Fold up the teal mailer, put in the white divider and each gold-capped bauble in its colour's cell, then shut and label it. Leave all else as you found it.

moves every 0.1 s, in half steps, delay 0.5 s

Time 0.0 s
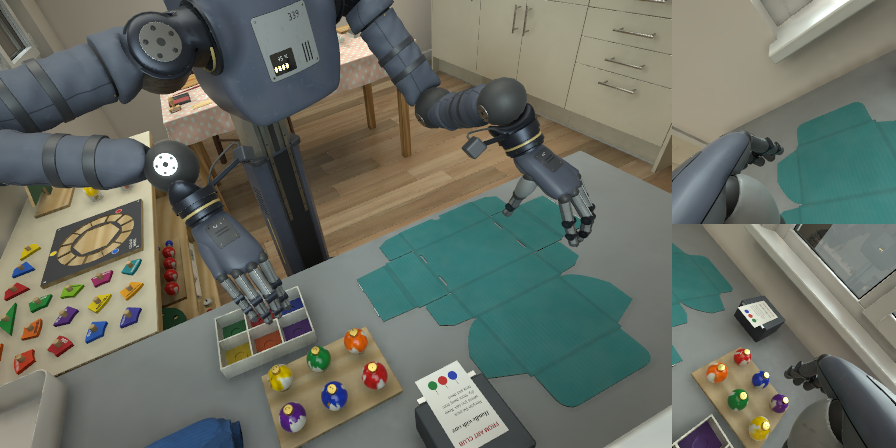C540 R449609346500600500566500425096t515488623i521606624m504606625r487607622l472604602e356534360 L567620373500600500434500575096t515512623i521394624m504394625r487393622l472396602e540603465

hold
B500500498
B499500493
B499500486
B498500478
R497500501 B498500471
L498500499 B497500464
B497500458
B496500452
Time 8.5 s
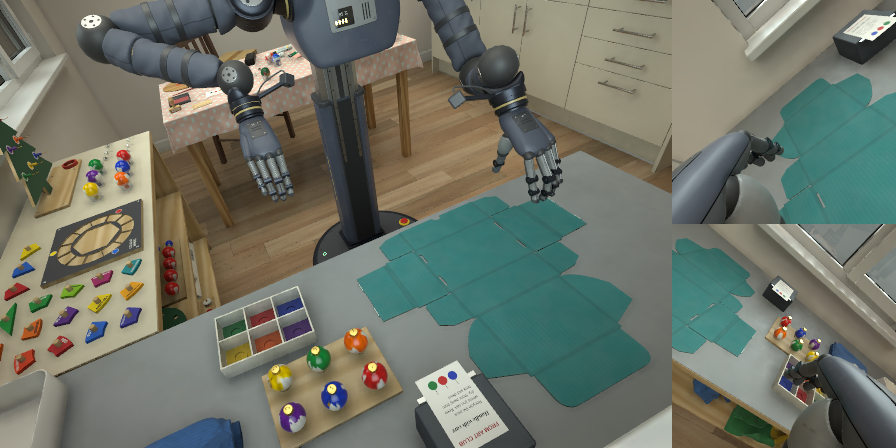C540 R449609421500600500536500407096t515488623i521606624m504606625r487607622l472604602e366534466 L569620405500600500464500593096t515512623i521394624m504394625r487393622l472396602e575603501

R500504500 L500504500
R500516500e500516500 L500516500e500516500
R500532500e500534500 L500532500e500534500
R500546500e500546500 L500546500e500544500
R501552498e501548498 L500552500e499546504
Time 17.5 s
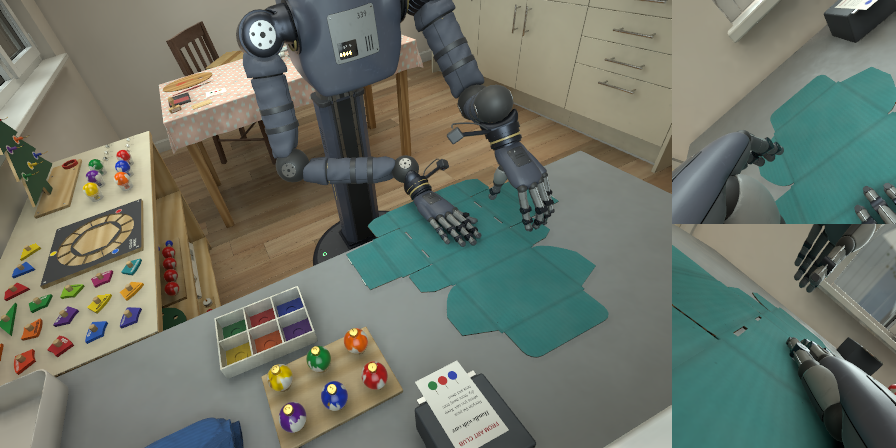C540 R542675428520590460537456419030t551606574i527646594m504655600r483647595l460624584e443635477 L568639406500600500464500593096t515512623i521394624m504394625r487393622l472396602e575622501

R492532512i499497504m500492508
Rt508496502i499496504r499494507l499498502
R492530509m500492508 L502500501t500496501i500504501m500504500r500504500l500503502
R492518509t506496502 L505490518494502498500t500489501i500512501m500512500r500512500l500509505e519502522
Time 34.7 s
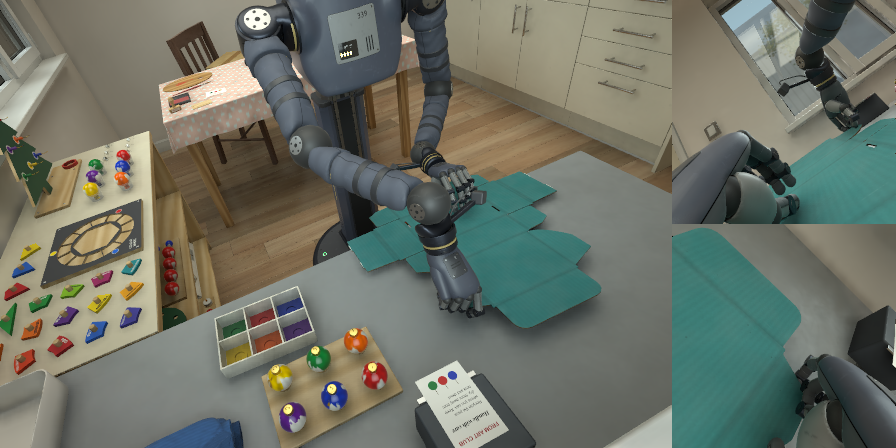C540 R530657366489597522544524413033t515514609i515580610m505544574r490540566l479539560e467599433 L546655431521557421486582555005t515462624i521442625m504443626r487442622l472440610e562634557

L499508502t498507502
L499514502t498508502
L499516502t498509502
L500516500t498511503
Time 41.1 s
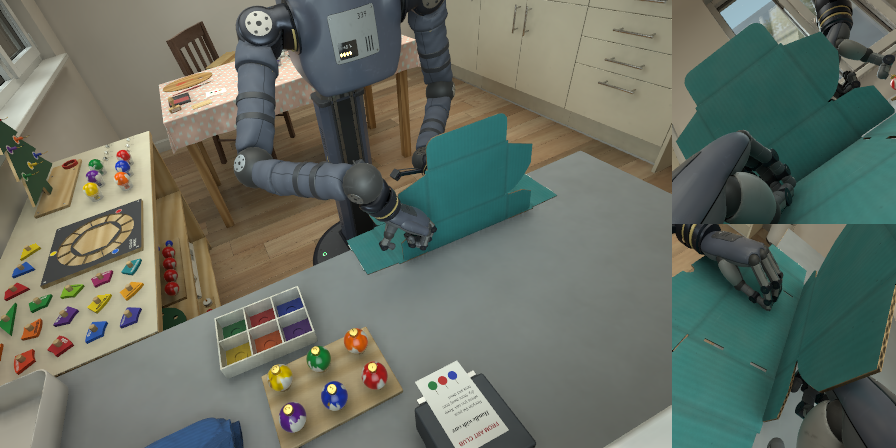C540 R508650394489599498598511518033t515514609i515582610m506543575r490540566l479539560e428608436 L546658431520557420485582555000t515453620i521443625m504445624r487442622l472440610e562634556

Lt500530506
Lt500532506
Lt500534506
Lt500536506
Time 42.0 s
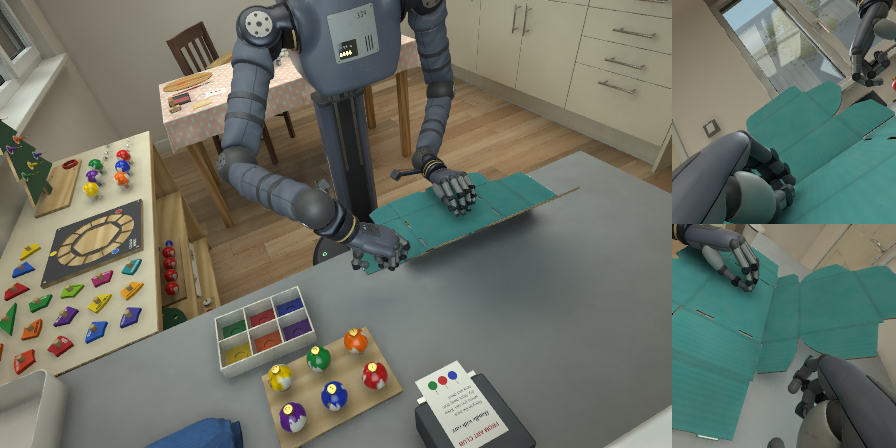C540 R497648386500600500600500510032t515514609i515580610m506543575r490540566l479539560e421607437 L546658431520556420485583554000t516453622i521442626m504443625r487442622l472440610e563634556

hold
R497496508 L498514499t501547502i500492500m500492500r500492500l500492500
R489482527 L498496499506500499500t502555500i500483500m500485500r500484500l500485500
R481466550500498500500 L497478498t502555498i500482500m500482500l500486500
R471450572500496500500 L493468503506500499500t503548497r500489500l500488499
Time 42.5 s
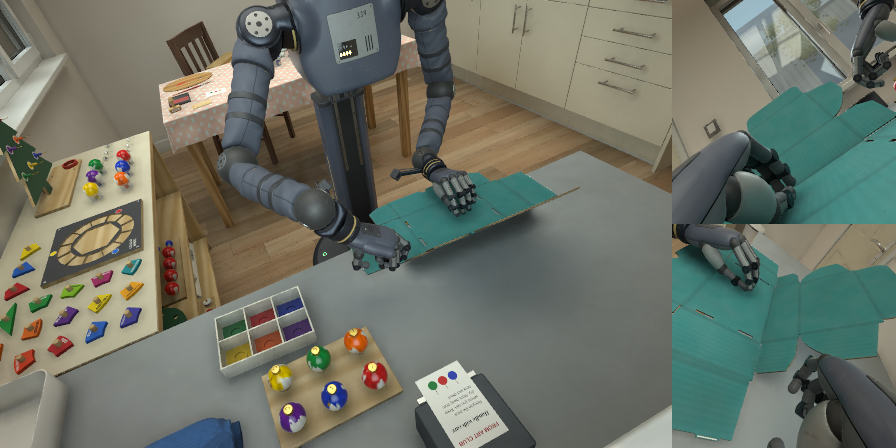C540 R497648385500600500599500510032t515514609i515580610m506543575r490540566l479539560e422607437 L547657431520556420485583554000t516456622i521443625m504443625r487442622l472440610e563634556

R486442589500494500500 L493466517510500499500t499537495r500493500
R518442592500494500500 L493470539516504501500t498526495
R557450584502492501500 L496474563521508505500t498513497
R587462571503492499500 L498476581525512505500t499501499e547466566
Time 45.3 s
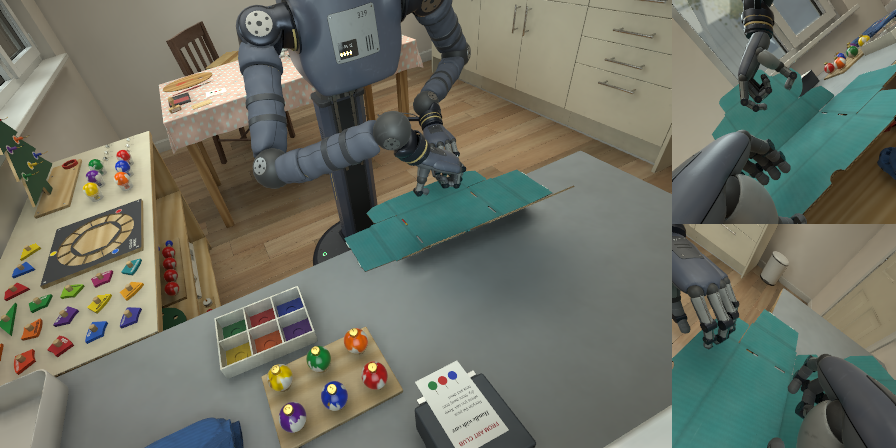C540 R535636426501600501596499526034t515513610i515582610m506543575r490540567l479539560e441612439 L542653468503587451495549587046t515484624i521423625m504423626r487422622l472420609e580616583

Rm500512495r503520490l498529480
Rt500498497l501508491
R500506500t500506506i500492507m500494507r501492507l504490509 L500502500
R499516502t500512510i500488510m500488510r500488510l503489511 L499508502
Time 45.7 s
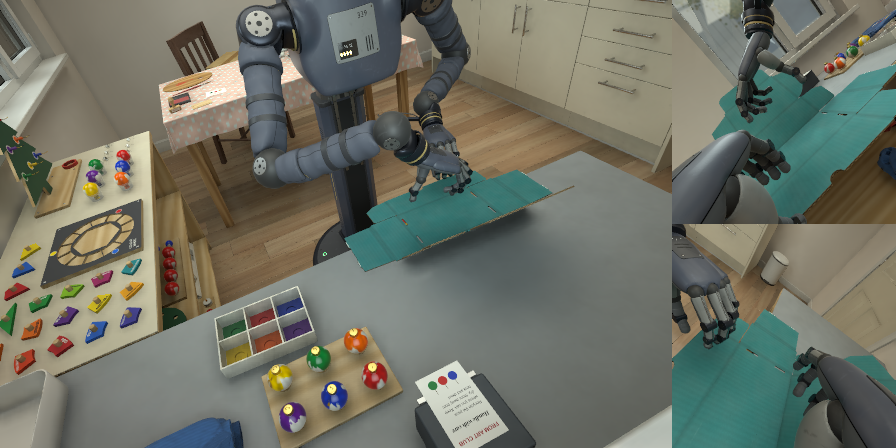C540 R535636426501600501596499526096t515474614i520626609m504611615r484599616l473576606e441612439 L542653468503587451495549587046t515484625i521423625m504423626r487422622l472420609e580616583

R499526502t500512509i500488510m500487510r500488509l502490509 L499510502
R499528502t500509505i500487508m500486508r500488508l500490508 L499510502
R501530503498500499500i500486508m500487507r500488507l500496503 L499510502
R501534503t500503502i500494504m500494503r500496503l500496503 L499510502
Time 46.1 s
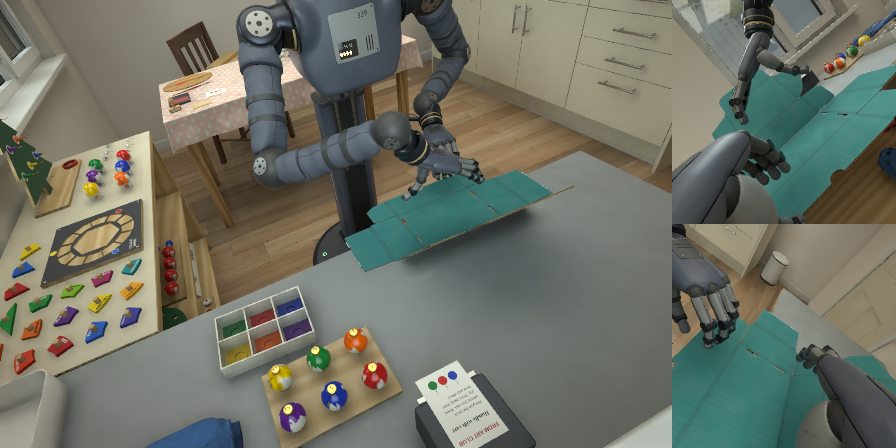C540 R535636426501600501596499526096t515464607i521630607m504630609r487630605l469623586e441613439 L542653468503587451495549587046t515484624i521423625m504423626r487422622l472420609e580616583

R499538502t500503502i500496503m500496503r500496503l500497502 L499510502
R498542503t500506503i500497501m500498501 L501510503
R499542504t500506503m500499500r500497501 L501508503497500501500
R501540503t500514504i500491503m500494501 L499508502
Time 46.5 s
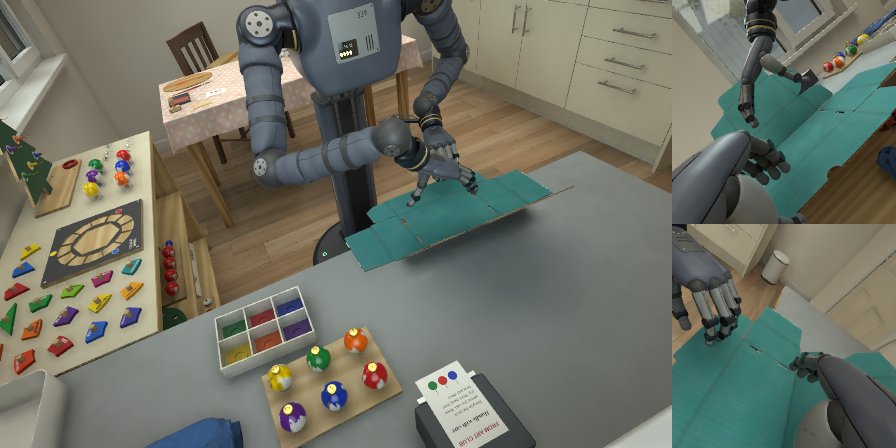C540 R535641427501600501596499526096t515478617i521613620m504613622r488614618l472608600e440614441 L542655468503587451495549587046t515484625i521423625m504423626r487422622l472420609e579616583

R501534503t500503502i501503499m500500501 L499510502
R499526502t500499500m500501500 L499510502
R500520500t500497500 L499508502
R500518500 L499508502
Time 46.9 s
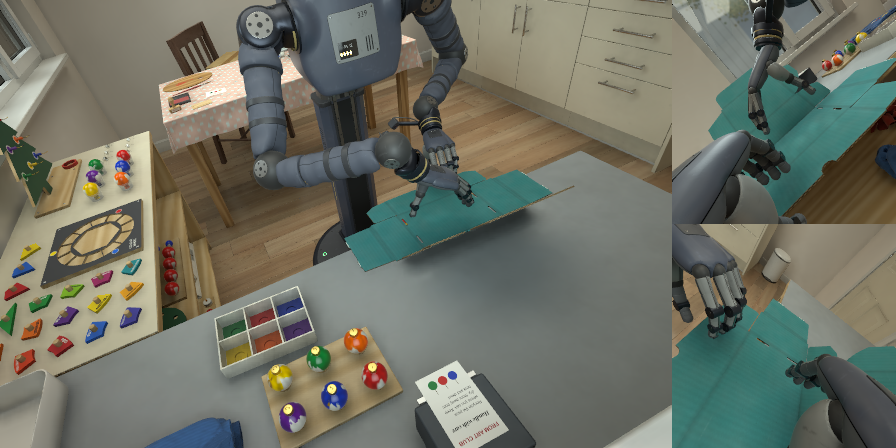C540 R535649427501600500596499526096t515483621i520604625m504607625r488608622l472605602e439617444 L542658469503587451495549587046t515484624i521423625m504423626r487422622l472420609e578616584

R499514502 L499506502
R499508502 L500504500
Rm500500501
R500508500
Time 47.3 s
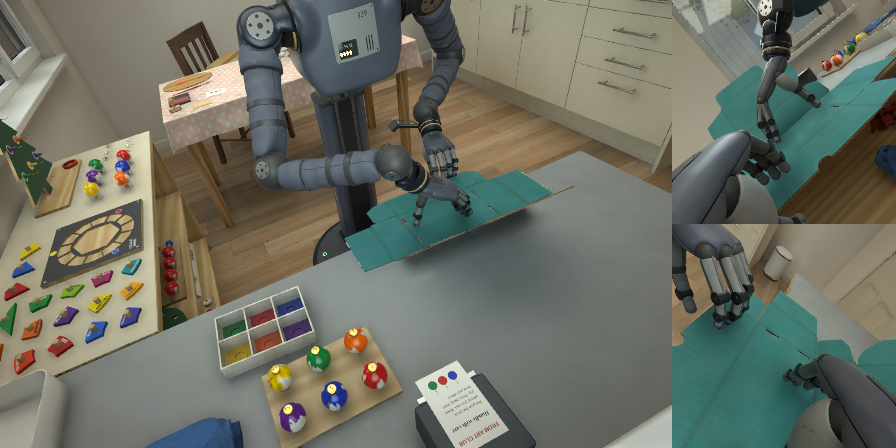C540 R535656428501600500596499526096t515488623i521603625m504606625r488607621l472604602e439618446 L542660469503587450495550587046t515484624i521423625m504423626r487422622l472420609e576617585

hold
R499510502
R499514502
R498518499
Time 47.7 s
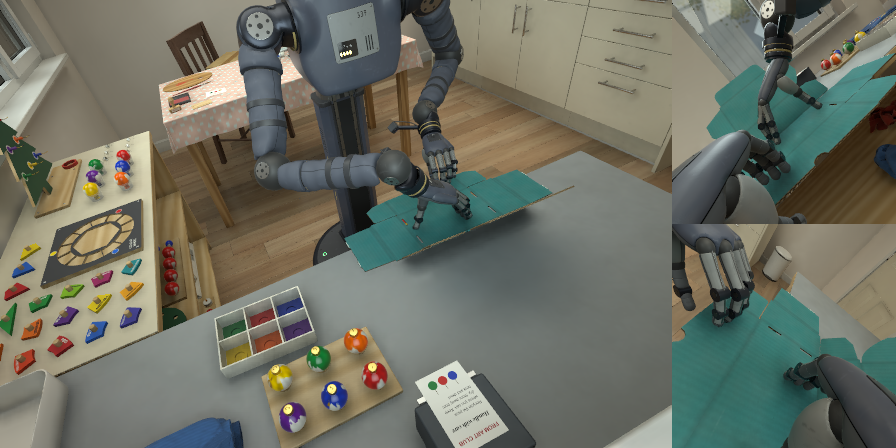C540 R535658428502600500596498526096t515487623i521604625m504606625r488607621l472604602e438619446 L541661469503587450495550587046t515484624i521423625m504423626r487422622l472420609e575617585

R497520501t501502501m500501501
R497522501
hold
Rt501503501
Rm500502501
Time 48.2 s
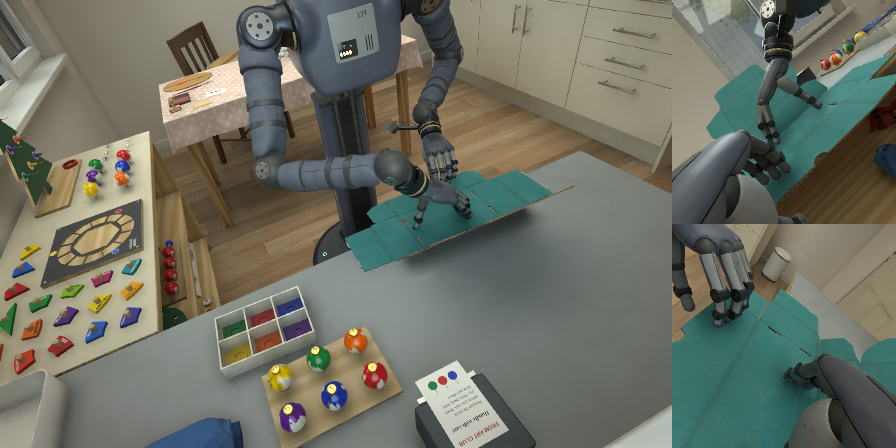C540 R535658428503600500596497526096t515487623i521604625m504606625r488607621l472604602e438619447 L541661469503587450495550587046t515484624i521423625m504423626r487422622l472420609e575617585

hold
Rt501504501
Rm499502501
Rt502504501 L501494498
Rm499502501 L504482498
L506476492
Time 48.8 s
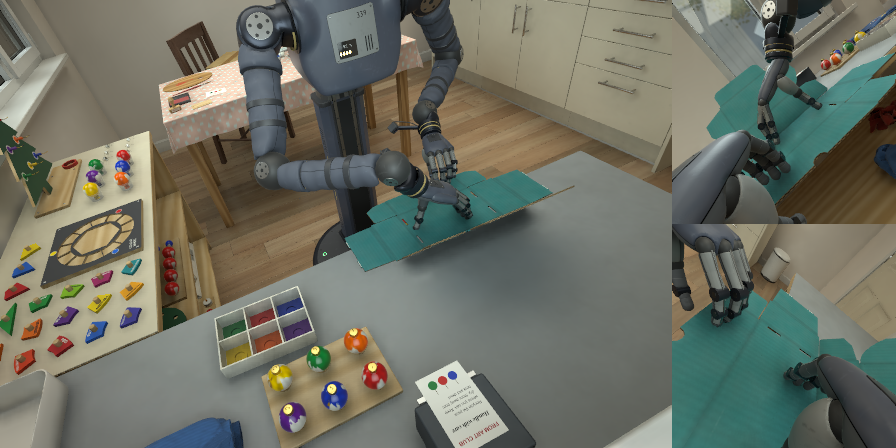C540 R535658428504600500596496526096t515487623i521604625m504606625r488607621l472604602e438619447 L541661470503587450495550587046t515484624i521423625m504423626r487422622l472420609e575617585

Rt503504502 L508480484
R499522497t502505502 L508490481
R502522494501498506500 L510496482
R503522488501496506500 L507500486
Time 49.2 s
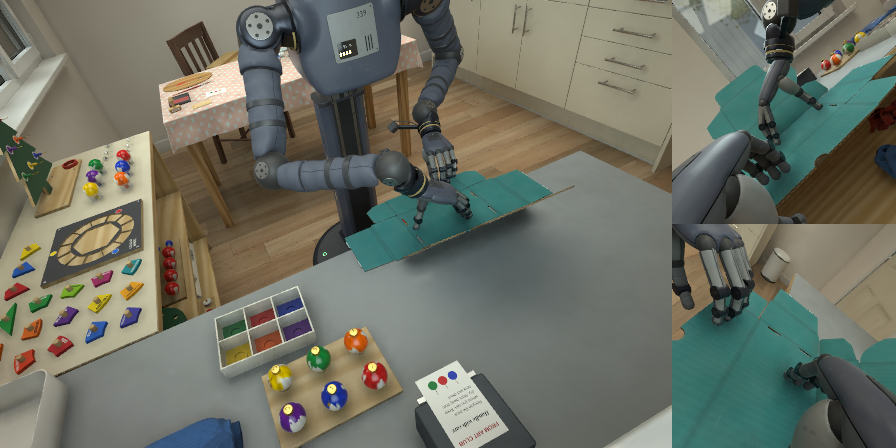C540 R535658428504600500596496526096t515487622i521604625m504606625r488607621l472604602e438619447 L541659470503587450495550587046t515484625i521423625m504423626r487422622l472420609e576616585

R506524484t500505501 L507502486
R506524484501498506500t497506501m497503500 L507502486
R504524483499498504500t495506501 L506502487
R503524485499498504500t494507502m496502501 L504502491
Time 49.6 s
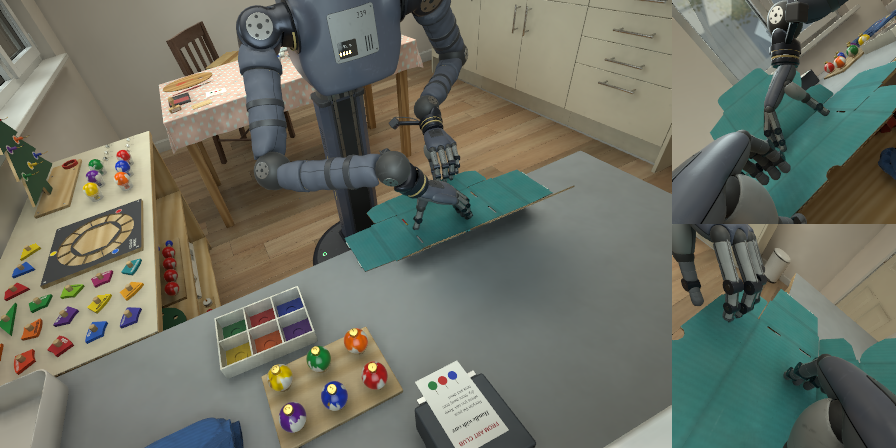C540 R535658427504600500596496527096t517487623i521604625m505606625r488607621l472604602e439619446 L543656467503587450495550587046t515484625i521423625m504423626r487422622l472420609e579617582

R501522488t492507501m496500501 L501504498
Rt492507501 L498512503
R497522493501500503500t491506501m497498501 L497526508e485500512
Rt491507501 L498528506e485502512
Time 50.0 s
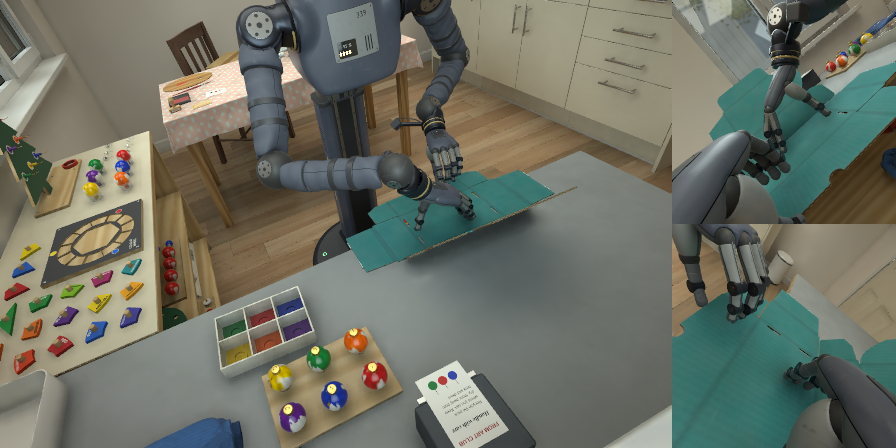C540 R537658425503600500596497529096t521486622i521604625m505608625r488607621l472604602e441618445 L544656465503587450495550587046t515484625i521423625m504423626r487422622l472420609e580618580

Rt491507501m498497501 Le491502506
Rt491508501m498496501 L502506497
Rt491509501
Rt490509501m498495502
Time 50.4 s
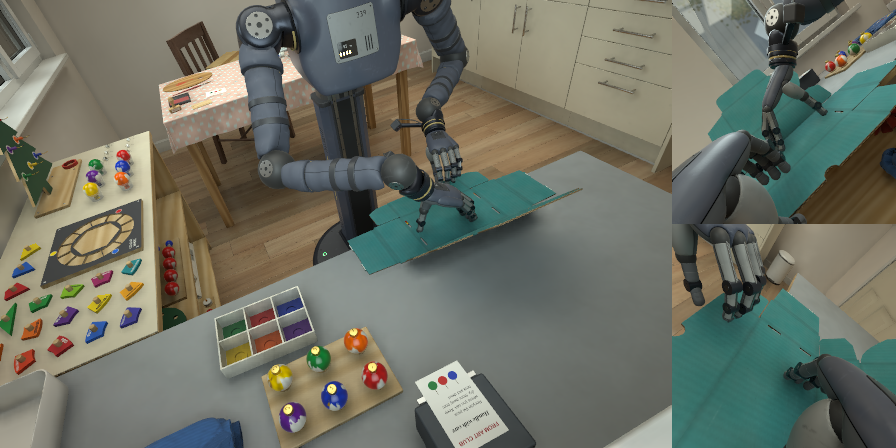C540 R537658425503600500595497530096t519488623i521604625m504610625r488607621l472604602e442617444 L543658466503587450495550587046t515484625i521423625m504423626r487422622l472420609e578618581

Rt490508501m498494502
Rt490506500m498493502
Rt490504499 L502502494
Rm498492501 L503502492
Rt491504499 L503502495500498500500
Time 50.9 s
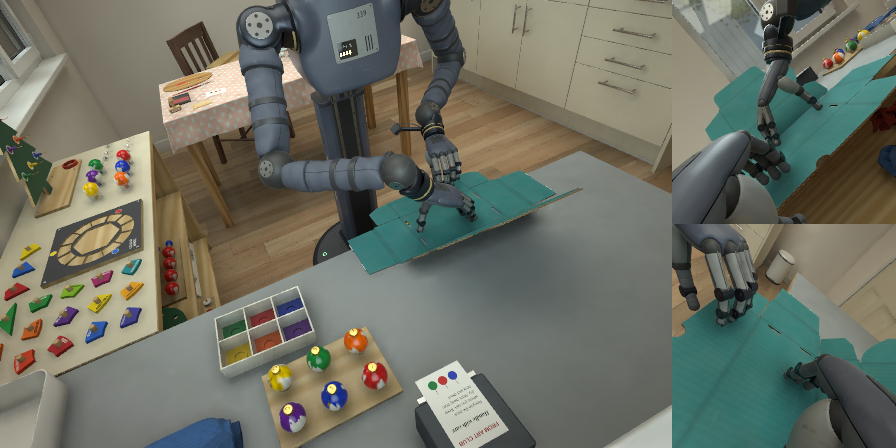C540 R537658425502600500595498530096t517489623i521604625m504610625r488607621l472604602e442617444 L543660466503587450495550587046t515484625i521423625m504423626r487422622l472420609e577618582

Rm498492502 L502502497
Rm499492502 L501502496500500500500
Rt501502502i499500500m499496501
R496524492t504507504i500497501m500496501
R494526494t504510504i500496501
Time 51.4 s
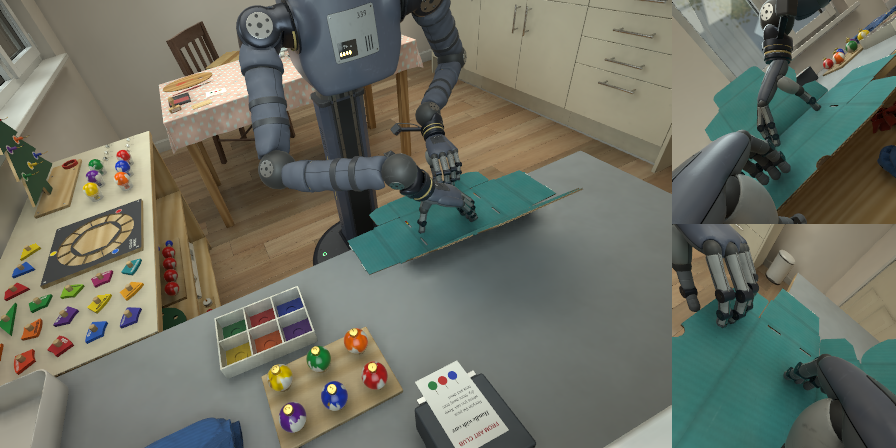C540 R537658425503600500595497530096t512489622i521604625m504608624r488607621l472604602e442618444 L543660466503587450495550586046t515484625i521423625m504423626r487422622l472420609e577619582

R493528496t504507502i500498501
Rt504505502i500501500
Rt503504501m499497501
Rt503503501i500502499
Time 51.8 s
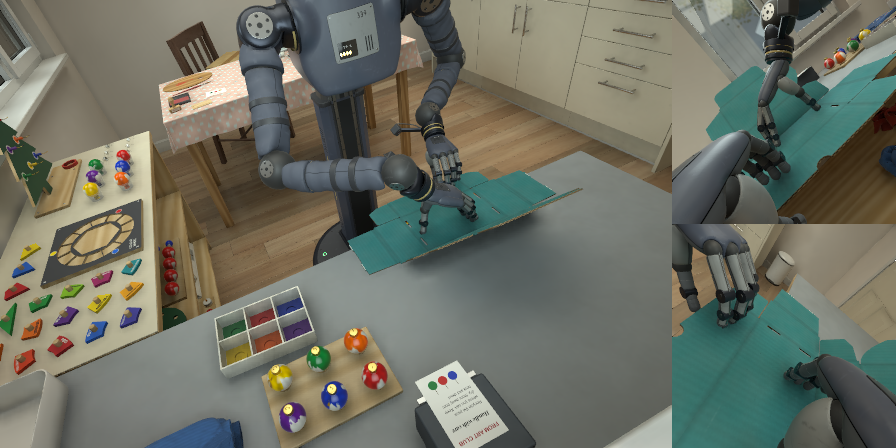C540 R538658424503600500595497530096t511489623i521603625m505607624r488607621l472604602e442618444 L543660465503586450495550586046t515484625i521423625m504423626r487422622l472420609e576619582

Rt503502501m499498501
Rt503502501
Rt503501501
R492530497t503502501 L508496481
L517490463502498501500
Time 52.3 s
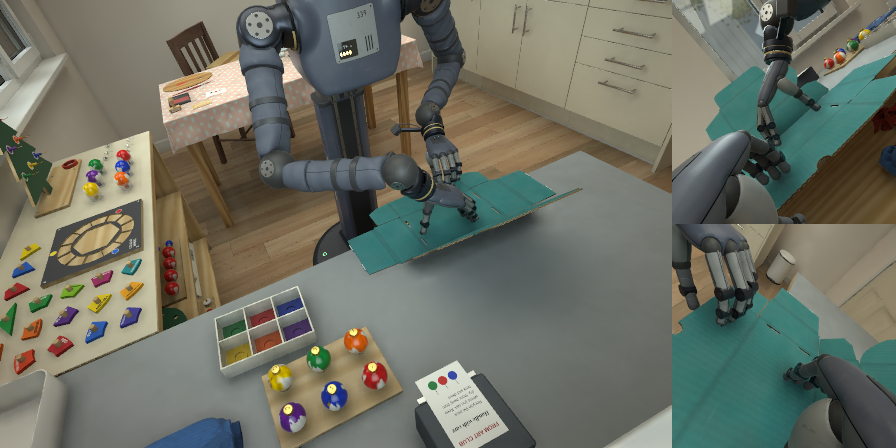C540 R538658424503600499595497530096t512489623i521602626m505607624r488607621l472604602e442617444 L543660465503586450495550586046t515484625i521423625m504423626r487422622l472420609e576619582

Rt503501501i500504499 L518470459506498502500e546506449
L513446470513500502500e557498444
Rm499499501 L516434470512500501500t500497500e554496445
L520438460t500494500
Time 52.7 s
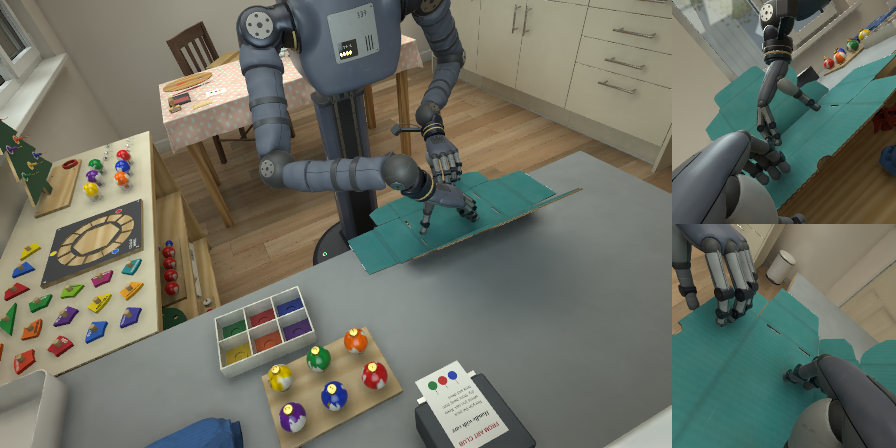C540 R538658424503600500595497531096t512489623i521601626m505607624r488607621l472604602e442617444 L543660465503587450495550586046t515484625i521423625m504423626r487422622l472420609e577619581

Rt502504501i500499500m500498501 L527448449500500500500t499492500
L533462440496500499500t499491499
Rt503505502 L536482435491500499500t498490499
Rt503504501 L539498435489500498500t497490499
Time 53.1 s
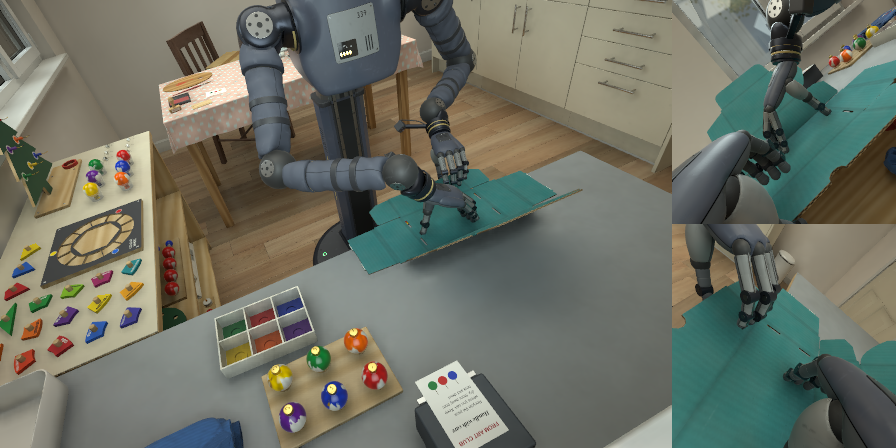C540 R538658424503600499595497530096t513488623i521604625m504607624r488607621l472604602e442617444 L546652459503589455493545589051t515489625i521423625m504423626r487422622l472420609e587620570

Rt503503501i500503499 L537512445489500498500t497492499
Rm500498501 L528516461t496494499
Rt502502501 L518508498503494499500t495494499
Ri500503499 L511496534512490501500
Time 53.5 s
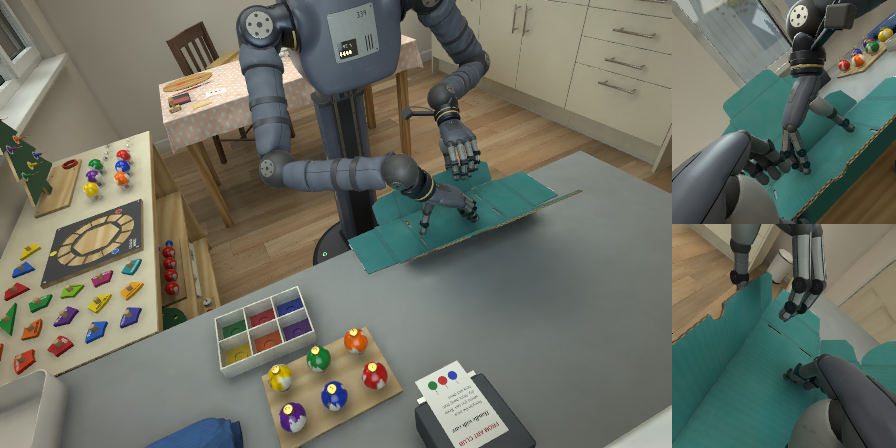C540 R538658424503600499595497530096t512488623i521601626m504607624r488607621l472604602e442617444 L551643449503589454493546588049t517487625i521423625m504423626r487422622l472420609e592620560

Rm500499501 L514502555516486501500t496497500e510484531
L526514558516484501500t497499500e513478538
Rt503505502i500501500m500498502 L541522550513486502500t498501501e518470541
L552522537511490502500t499502501e525462538
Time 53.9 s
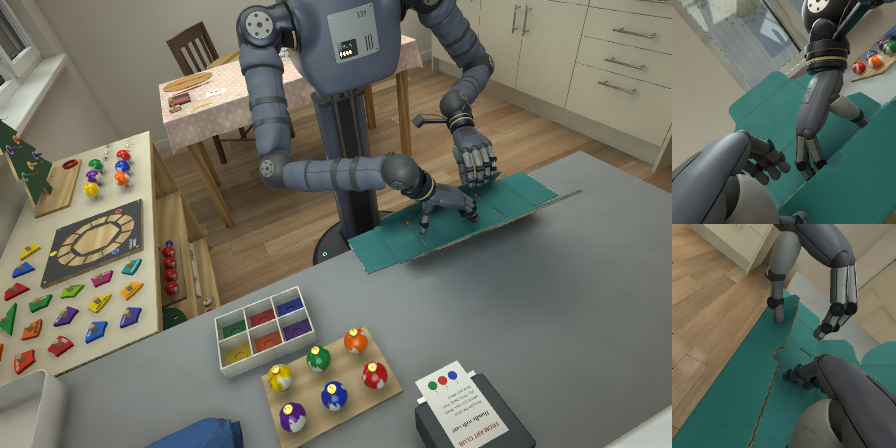C540 R538658424503600499595497530096t513488623i521602625m504607624r488607621l472604602e442617444 L557644440503586450493551586044t517482624i521423625m504423626r487422622l472420609e592621557

Rt502504501 L540516520t500502501e520472523
Rt502502501i500501500m500498501 L518508505t501502500e509488508
Rt502501501 L504504498503500499500e502498501
Ri500501500 Lt501501500
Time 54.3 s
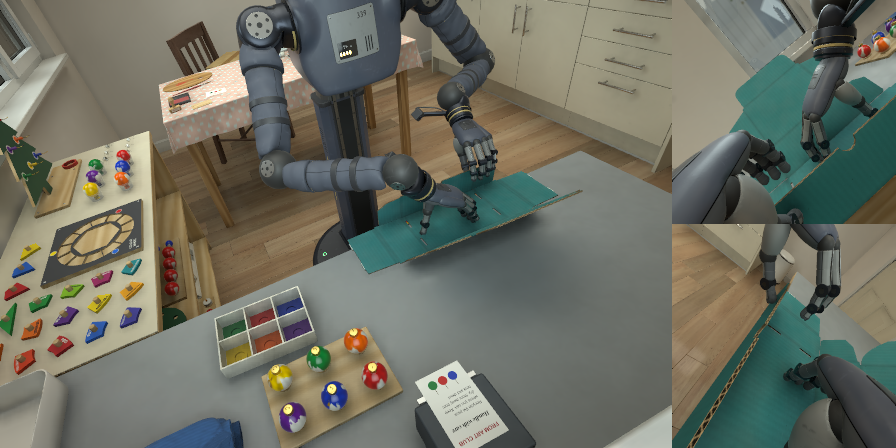C540 R538658424503600499595497530096t513488623i521602625m504607624r488607621l472604602e442617444 L561645452507591459484541590041t513479624i521423625m504423626r487422622l472420609e595616565

Lt501501500
Rt502501501 Lt502501500
Ri500501500
hold
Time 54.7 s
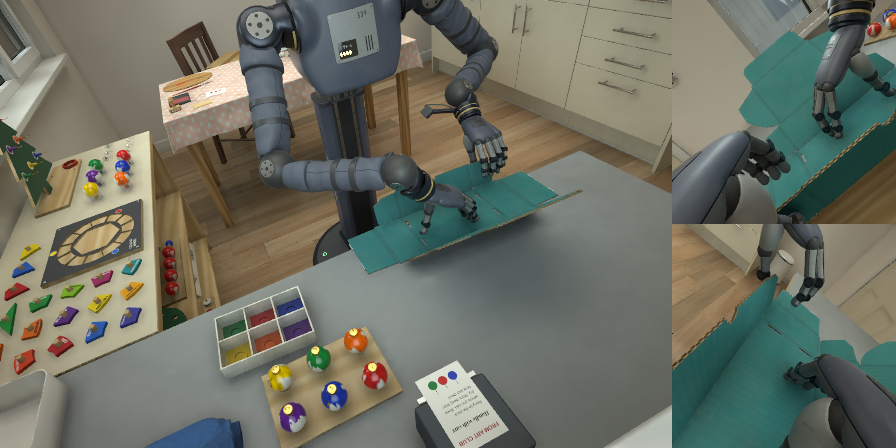C540 R538658424504600499595497530096t513489623i521604625m504607625r488607621l472604602e442617444 L568647457507592463481538590044t513482625i521423625m504423626r487422622l472420609e598612568

hold
L520510506498498506500t500496500i500503500m500504500r500504500l501504500
L540520515498498511500t500493499m500502499
L550526522497498512500t501479495i500511498m500506498
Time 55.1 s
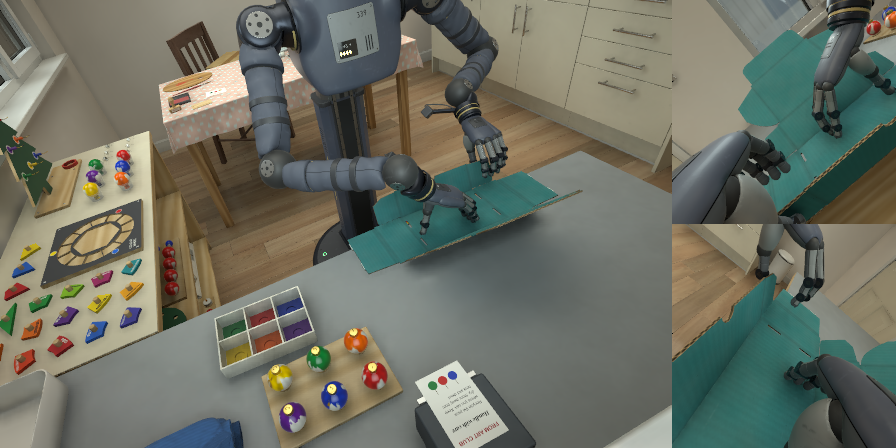C540 R538658424503600499595497530096t513488623i521604625m504607624r488607621l472604602e442617444 L568647457508593463481537591046t515484625i521423625m504423626r487422622l472420609e598613568

Rm500499501 L547524517498498511500t503466489i500518496m500510498
L522518496502498508500m500509498r500506500l500505500
L500510468507498504500t498518505i500492502m500497502r500501500l499500500
L501506445514500505500t497532508i500486503m500493502l500499500
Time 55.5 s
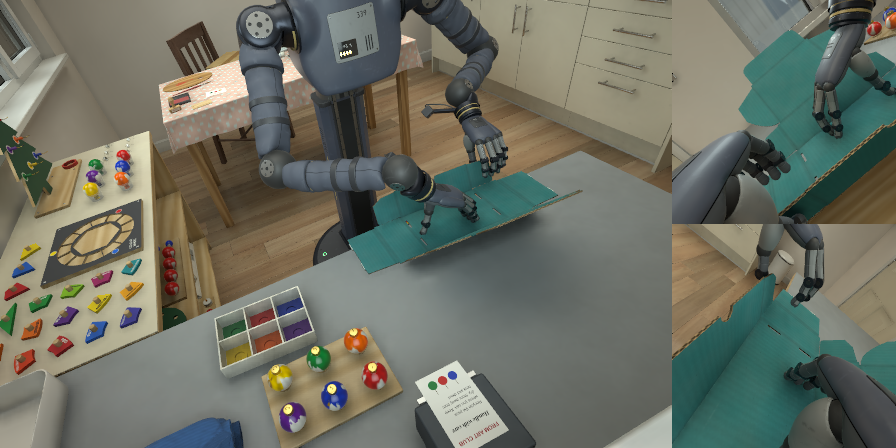C540 R538658424504600499595497530096t513488623i521604625m504607624r488607621l472604602e442617444 L570649458505593463479538590043t515482625i521425625m504425625r487424622l473422609e600609571

L511506433523500506500t498534506i500488503
Rt503500501 L508506428527500506500t500520500i500496500
L490504428529500507500t500509500
L472502435527500506500t501501500i500501500
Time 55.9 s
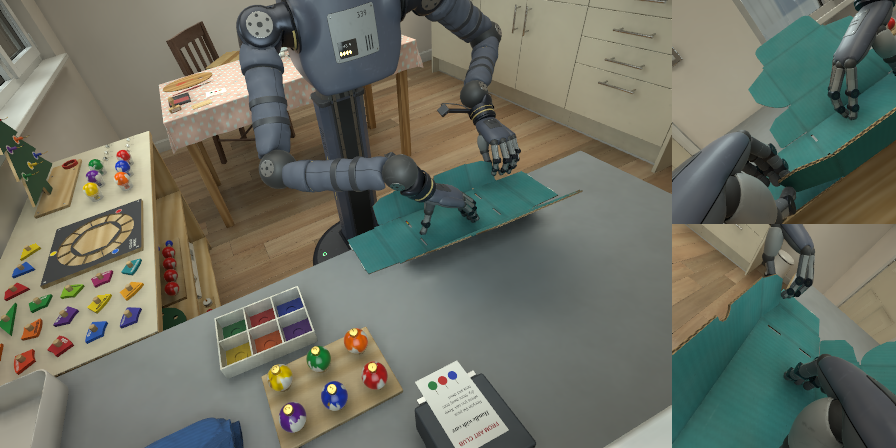C540 R538658424504600499595497530096t512488623i521604625m504607624r488607621l472604602e442617444 L577653460499593462475537590002t517454617i521439623m504434623r487429622l473426609e602606572

L454500443527500503500t501496500
R490528501t502503501m500499501 L443500456524500500500t501493500
Rt502504501 L435500471524500497500t501492500
Ri501500500m500498501 L433500491523498498500t501491500e467522432
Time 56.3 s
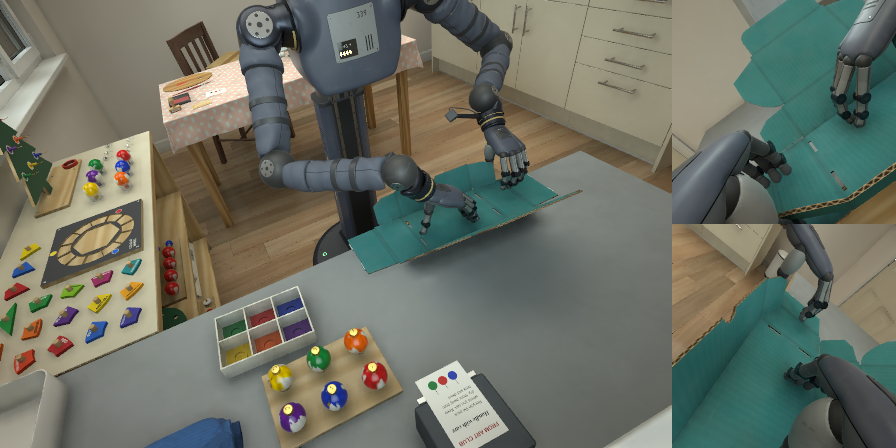C540 R538658424504600499595497530096t513488623i521604625m504607624r488607621l472604602e442617444 L577654447496597477474521594051t514493625i521426625m504427625r487427622l473424609e606611552

Rt502506502i500499500 L437500508522498500500t502492500
Rt503504502i500501500 L451502522516500501500t503493500
Rt503503501 L468504529509500501500
R493528500t502504501i500502499 L484504523
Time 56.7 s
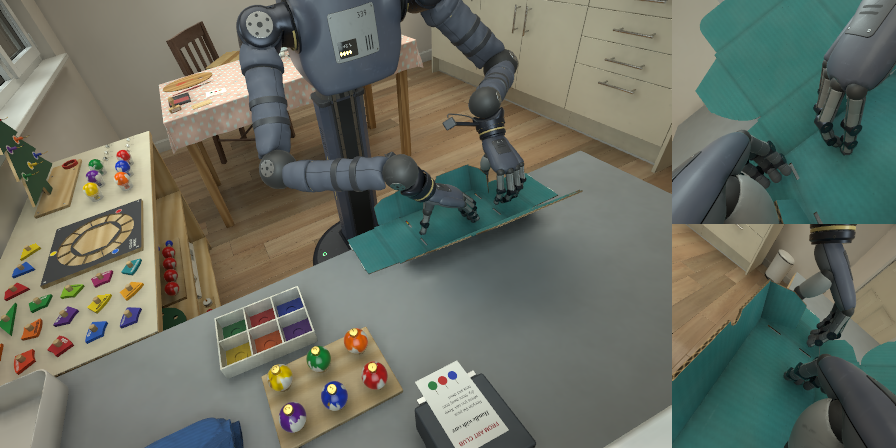C540 R538658424503600499595497530096t513488623i521604625m504607624r488607621l472604602e442617444 L567654437494600496474502597048t514490625i521427626m504427625r487427622l473424609e599618532

Rt502503501 L498502511t501500500
Rt502502501 L515494496491500499500
Rt503501501i500503499m500498501 L534488489482500498500t500502500
L568488503477500502500
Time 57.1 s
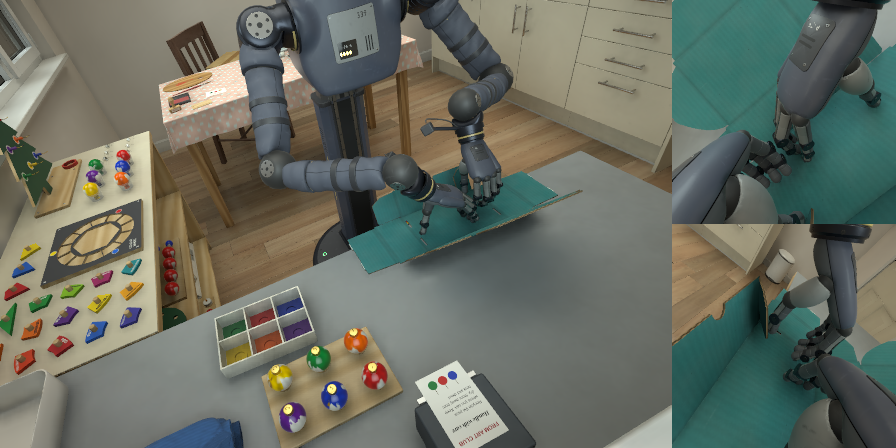C540 R538658424503600499595497530096t513489623i521602625m504608624r488607621l472604602e442617444 L555653441494599509474489596037t515479625i521427626m504427625r487427622l473424609e595620526

L602492521477498509500t499503500
L624496523480498515500t499502500
Rt502501500i500503499 L631500509488498521500t499501500e569414573
L624510466505496525500
